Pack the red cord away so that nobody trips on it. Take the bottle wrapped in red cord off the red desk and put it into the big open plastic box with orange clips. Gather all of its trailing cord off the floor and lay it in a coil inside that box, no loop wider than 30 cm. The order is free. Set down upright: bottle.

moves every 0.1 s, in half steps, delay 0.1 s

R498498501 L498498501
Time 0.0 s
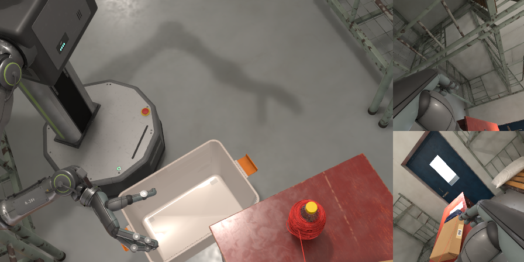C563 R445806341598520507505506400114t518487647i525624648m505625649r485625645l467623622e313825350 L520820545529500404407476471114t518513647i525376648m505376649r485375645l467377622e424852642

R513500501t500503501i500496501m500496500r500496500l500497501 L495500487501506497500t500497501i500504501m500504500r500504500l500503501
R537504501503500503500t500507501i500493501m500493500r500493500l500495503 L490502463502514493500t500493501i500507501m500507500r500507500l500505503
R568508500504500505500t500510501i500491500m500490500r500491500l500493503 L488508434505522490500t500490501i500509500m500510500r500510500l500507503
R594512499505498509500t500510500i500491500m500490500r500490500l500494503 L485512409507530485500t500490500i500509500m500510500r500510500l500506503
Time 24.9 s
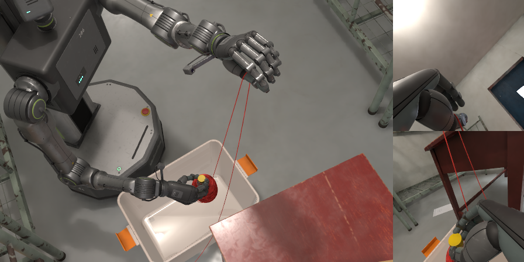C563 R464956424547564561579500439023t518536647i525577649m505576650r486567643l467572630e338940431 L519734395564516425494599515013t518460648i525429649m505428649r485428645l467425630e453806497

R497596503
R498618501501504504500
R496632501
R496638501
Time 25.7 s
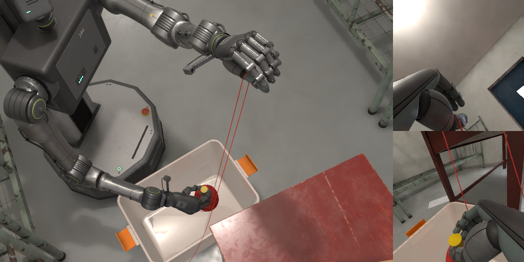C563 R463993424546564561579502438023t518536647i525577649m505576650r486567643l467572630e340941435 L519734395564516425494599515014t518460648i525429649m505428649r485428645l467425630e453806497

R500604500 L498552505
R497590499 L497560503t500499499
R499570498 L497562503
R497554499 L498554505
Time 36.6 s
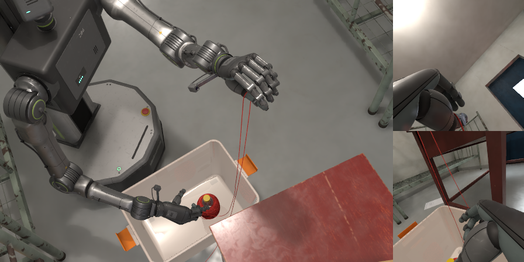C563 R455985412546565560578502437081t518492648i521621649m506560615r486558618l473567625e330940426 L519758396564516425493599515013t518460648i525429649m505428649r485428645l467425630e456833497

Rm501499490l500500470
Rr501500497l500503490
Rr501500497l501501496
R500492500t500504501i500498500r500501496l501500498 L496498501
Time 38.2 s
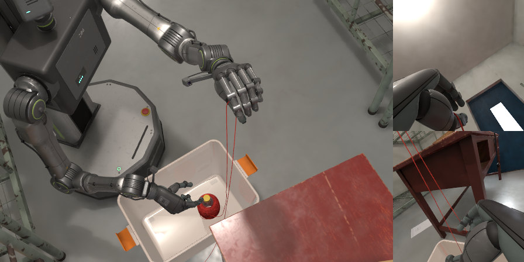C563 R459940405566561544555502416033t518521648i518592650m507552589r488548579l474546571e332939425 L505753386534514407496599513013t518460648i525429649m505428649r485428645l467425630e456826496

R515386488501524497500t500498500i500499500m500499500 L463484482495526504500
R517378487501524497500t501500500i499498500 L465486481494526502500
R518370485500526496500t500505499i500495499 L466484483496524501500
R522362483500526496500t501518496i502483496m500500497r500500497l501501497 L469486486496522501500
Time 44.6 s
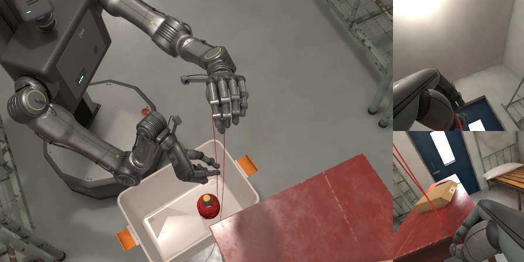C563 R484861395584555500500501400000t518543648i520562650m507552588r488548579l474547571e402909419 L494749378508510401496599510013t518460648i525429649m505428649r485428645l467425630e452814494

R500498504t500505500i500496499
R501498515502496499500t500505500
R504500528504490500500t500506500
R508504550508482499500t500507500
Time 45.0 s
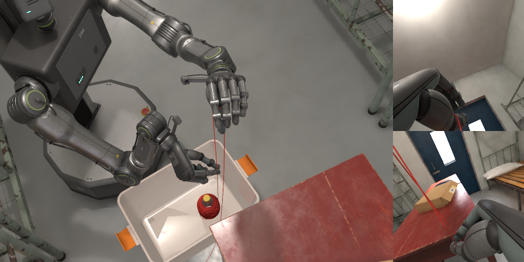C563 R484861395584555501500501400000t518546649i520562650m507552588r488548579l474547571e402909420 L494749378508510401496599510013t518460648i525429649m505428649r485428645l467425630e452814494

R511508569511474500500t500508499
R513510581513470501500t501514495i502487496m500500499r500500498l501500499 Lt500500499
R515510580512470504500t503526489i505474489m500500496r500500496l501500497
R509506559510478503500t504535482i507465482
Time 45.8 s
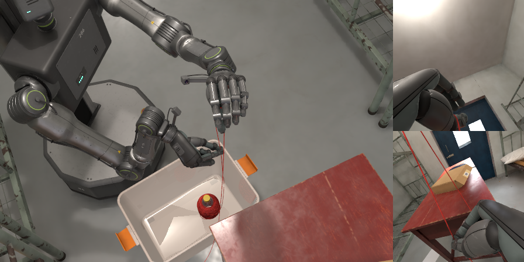C563 R487863413581554523521511403000t518550649i520561649m507552583r488548574l475547566e403909425 L494750378508510401496599510013t518460648i525429649m505428649r485428645l467425630e452814494

Rm500500496r500501497l500500497
Rm500500497r500501497 Lt500500501
Rm500501497r500501497l500501498
Rm500501497l500501498
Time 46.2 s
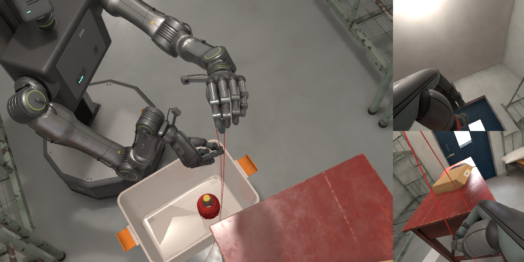C563 R487863413580554524522511403000t518550649i520561649m508552577r489548570l475548563e403909425 L494749378508510401496599510014t518460648i525429649m505428649r485428645l467425630e452814494

R500498504m500501498r499501498
R503508520504494499500r499502499l500501499
R506522538508486499500
R508542561513478501500r500502499
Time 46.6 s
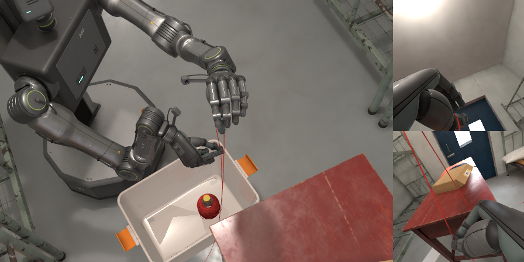C563 R487864413580554525523511403000t518550649i520561649m508554575r488550567l474549561e403910425 L494749378508510401496599510014t518460649i525429649m505428649r485428645l467425630e452814494

R508562578517470504500 Lt500499499
R500578592519466506500
R487588597520466507500
R469594595521466509500
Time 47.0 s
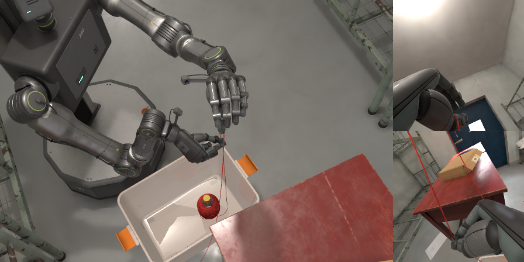C563 R488873425574553541536520409000t518550649i520561649m508554575r488552567l474550560e399915431 L494749378508510401496599510013t518459648i525429649m505428649r485428645l467425630e452814494

R455596590517468511500
R438596579515470511500
R425596569513472512500
R415596553509474514500
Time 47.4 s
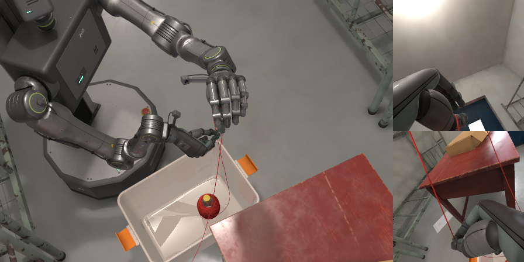C563 R482889441563552558550531419000t518550649i520561649m508554575r488552567l474550560e388924442 L494749379508510401496599510013t518459648i525429649m505428649r485428645l467425630e452814494

R406596540507476512500
R401596520505480513500 Lt500501501
R396598503502484512500
R399598482500486513500
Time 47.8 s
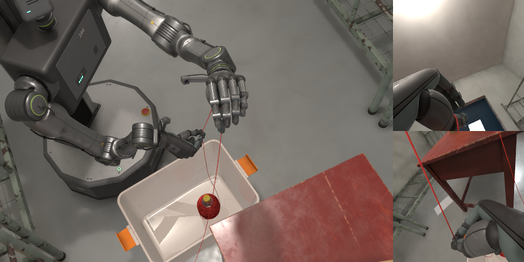C563 R467905448551552568558538428000t518550649i520561649m508554575r488552567l474550560e372933449 L494749379508510401496599510013t518460648i525429649m505428649r485428645l467425630e452814494

R402598466500490511500
R411596450500492511500
R418596437497496510500 Lt500499499
R433596423495500508500
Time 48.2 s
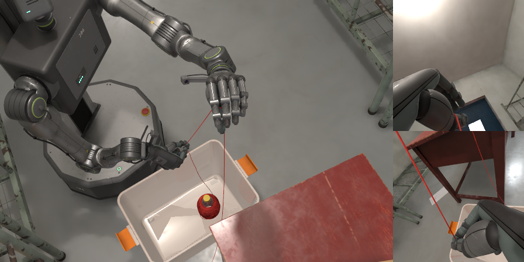C563 R451921444543555571559542431000t518550649i520561649m508554575r488552567l474550560e352940443 L494749379508510401496599510014t518461649i525429649m505428649r485428645l467425630e452814494

R445596412495502508500
R464596405494506507500
R480596401493508505500
R501596399493512503500
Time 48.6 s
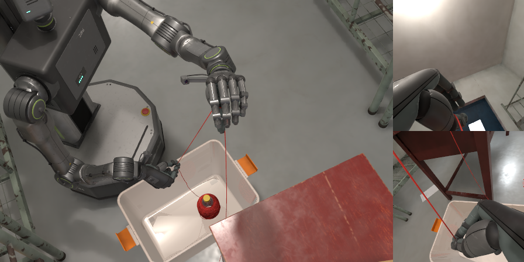C563 R441937430541559570557543430000t518550649i520561649m508554575r488552567l474550560e333940429 L494749379508510401496599510013t518460648i525429649m505428649r485428645l467425630e452814494

R518596401493514503500
R536596408490516502500
R551596415489518500500
R567596428489520500500
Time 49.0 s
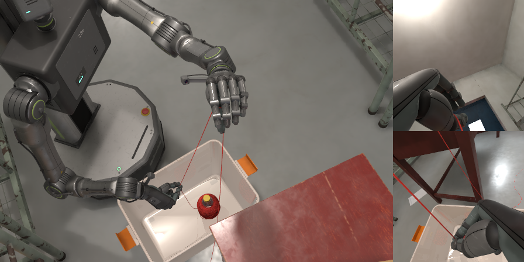C563 R443954414544562565552542425000t518550649i520561649m508554575r488552567l474550560e326938419 L494750378508510401496599510013t518460648i525429649m505428649r485428645l467425630e452814494

R580596440490520497500 Lt500500501
R591596459490520497500
R600596475490520495500
R601594496490520495500
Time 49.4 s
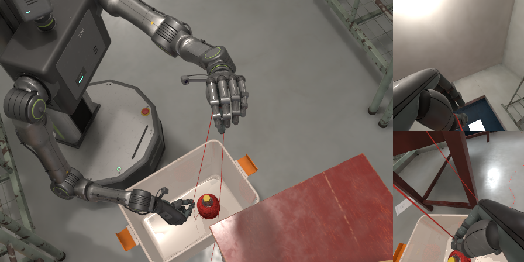C563 R455970402550564558545538419000t518550649i520561649m508554575r488552567l474550560e334938419 L494750378508510401496599510014t518460648i525429649m505428649r485428645l467425630e452814494

R601592513489520493500
R592586528491518493500 Lt501499499
R583578539490516491500
R568568545493512492500
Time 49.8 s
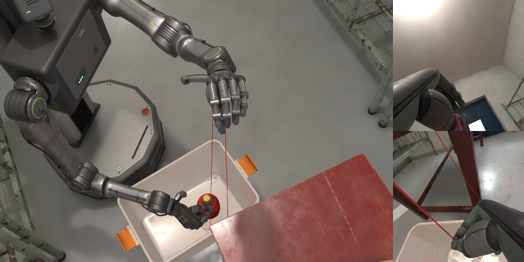C563 R471986401558565550538533413000t518550649i520561649m508554575r488552567l474550560e349938426 L494750379508510401496599510013t518460648i525429649m505428649r485428645l467425630e452814494

R556556547493510492500
R539536536 Lt499500500
R522518524
hold
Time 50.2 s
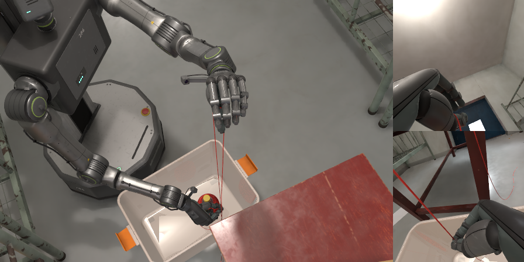C563 R481997407563564544534529410000t518550648i520561649m508554575r488552567l474550560e358937433 L494749379508510401496599510013t518459648i525429649m505428649r485428645l467425630e452814494

Lt500501500
hold
hold
hold
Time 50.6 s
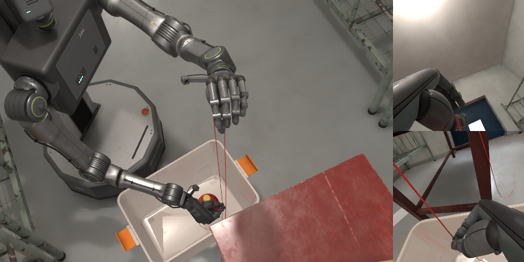C563 R482998408564564543533528410000t518550648i520561649m508554575r488552567l474550560e359937434 L494749378508510401496599510014t518460648i525429649m505428649r485428645l467425630e452814494

hold
R500496500
hold
hold
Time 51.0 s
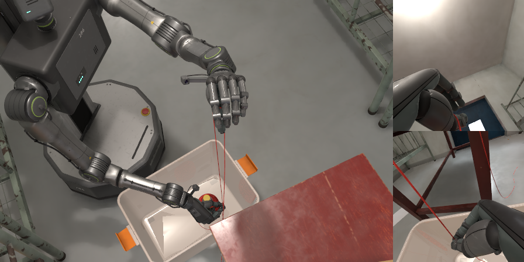C563 R482998408564564543533528410000t518550648i520561649m508554575r488552567l474550560e360937434 L494749378508510401496599510014t518460648i525429649m505428649r485428645l467425630e452814494

R500498500
hold
hold
hold
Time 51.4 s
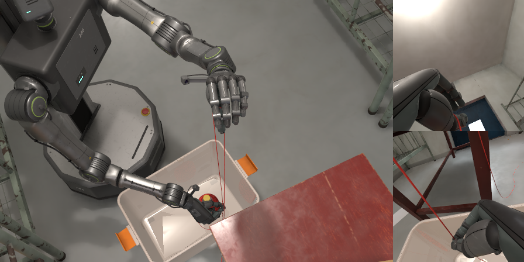C563 R483998408564564543533528410000t518550648i520561649m508554575r488552567l474550560e360937434 L494749378508510401496599510014t518460648i525429649m505428649r485428645l467425630e452814494

Rt503525488i504476489m500499502r500499501l501500502
Rt501501497i500500498m500499507r500497504l501497503
Rt501486499i498518500m500497510r500496508l501498505
Rt500480500i497523500m500498509r500498509l501498508
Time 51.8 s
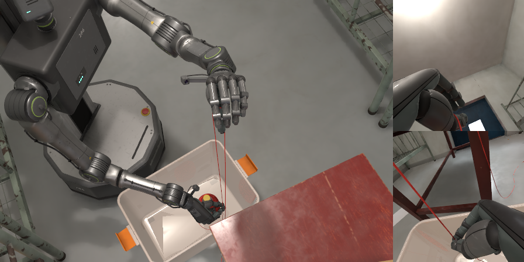C563 R483998408564564543533528410000t518549648i521561649m508552578r488550569l474549562e360936434 L494749378508510401496599510014t518460648i525429649m505428649r485428645l467425630e452814494

Rt500478501i498522500m500500506
Rt499488501i499509500r500501504l500500504
Rt500496500i500501500m500501502r500500502
Rl500500501
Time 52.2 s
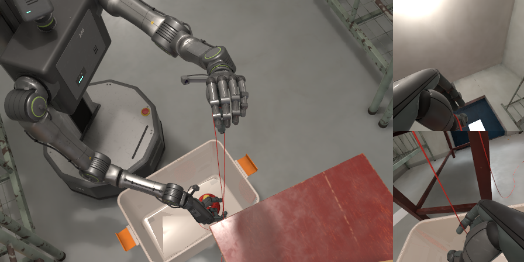C563 R483998408564564543533528410024t518527648i518586649m508551587r488548578l475547570e360936434 L494749378508510401496599510014t518460648i525429649m505428649r485428645l467425630e452814494

Rt500501500
hold
hold
R498496501
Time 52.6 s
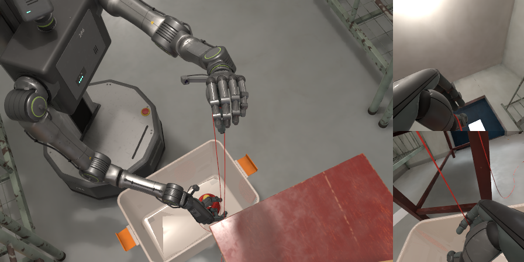C563 R483998408564564543533528410023t518527648i518585649m508552588r488548579l475547571e360936434 L494749378508510401496599510014t518460648i525429649m505428649r485428645l467425630e452814494

R486486492499502498500
R470470482497504499500
R449448468497504497500
R438424459494506496500
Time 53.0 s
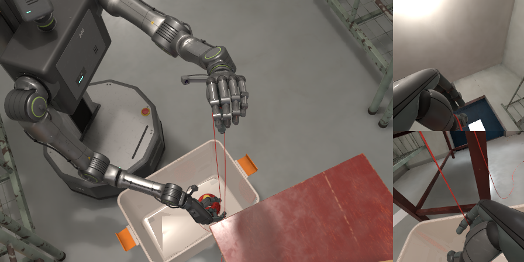C563 R481996407564564542533527409023t518527648i518585649m508552588r488548579l475547571e357937434 L494750378508510401496599510014t518460648i525429649m505428649r485428645l467425630e452814494

R440400460494508496500
R454380468493510494500
R473364478493510494500
R489354489493510492500
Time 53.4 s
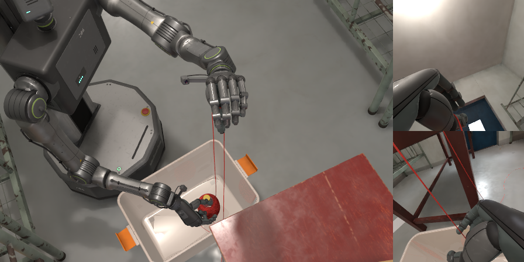C563 R471982400567564537529524407023t518527648i518584649m508552588r488548579l475547571e346940433 L494749378508510401496599510014t518460648i525429649m505428649r485428645l467425630e452814494

R500350494493510492500
R503350497493512494500
R506350498493512494500
R506350498493512494500
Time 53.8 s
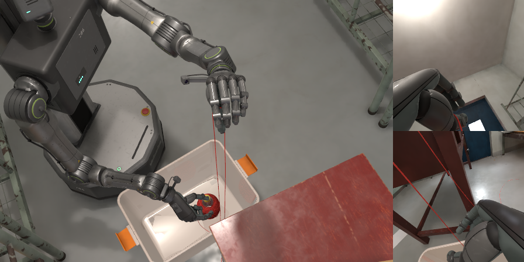C563 R470958398572563530524519405023t518527648i518584649m508552588r488548579l475547571e346940433 L494749379508510401496599510014t518460648i525429649m505428649r485428645l467425630e452814494

R506348498493510492500
R506348498493510492500
R506348498491510493500
R506348498492512495500
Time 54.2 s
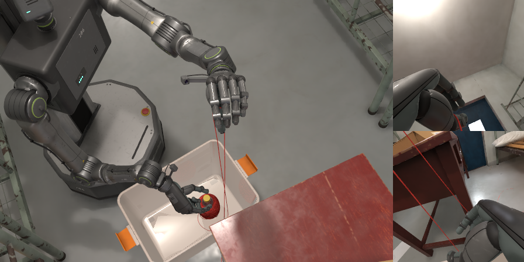C563 R471934397576561523518514403023t518527648i518584649m508552588r488548579l475547571e352938431 L494750378508510401496599510014t518460648i525429649m505428649r485428645l467425630e452814494

R506348498492512495500
R506348498493512494500
R506348498493512494500
R506346498493510494500
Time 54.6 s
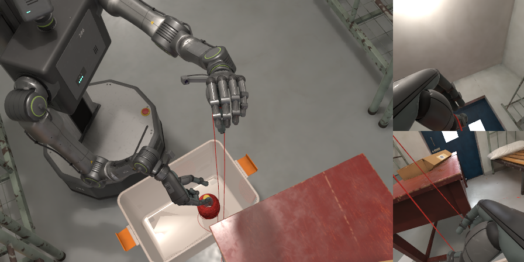C563 R472910395579560515512509401023t518527648i518584649m508552588r488548579l475547571e364934427 L494749379508510401496599510014t518460648i525429649m505428649r485428645l467425630e452814494

R504348499492510495500
R504350499491510493500
R504358499492510495500
R504368500493510494500
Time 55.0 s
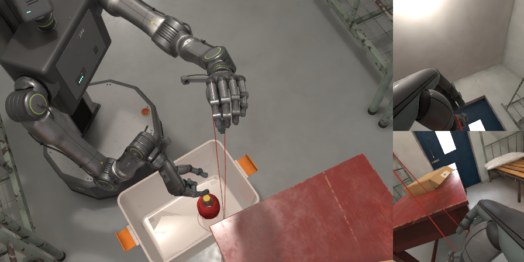C563 R473885394582557508506505400023t518527648i518584649m508552588r488548579l475547571e380925421 L494750378508510401496599510014t518460648i525429649m505428649r485428645l467425630e452814494

R504382500494510496500
R504398499494508496500
R503428501
R501458502
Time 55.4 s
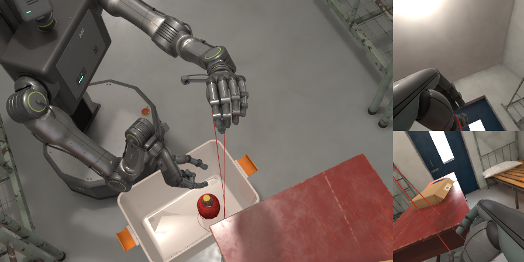C563 R474866393583555501501501400023t518527648i518584649m508552588r488548579l475547571e394914416 L494749378508510401496599510014t518460648i525429649m505428649r485428645l467425630e452814494

hold
hold
hold
hold
